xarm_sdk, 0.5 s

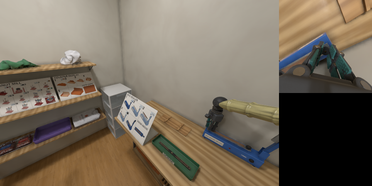R 913 -178 109, 3 -3 -100, 92 39 2, 21. Camera 130 45 687, 78 45 -43, 50 -87 0
arm.set_servo_cartesian([913.4, -178.0, 108.9, 179.0, 2.1, 113.2])
arm.set_gripper_position(161)

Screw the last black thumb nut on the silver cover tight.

arm.set_servo_cartesian([912.4, -178.0, 108.3, 177.8, -0.3, 52.5])
arm.set_gripper_position(118)
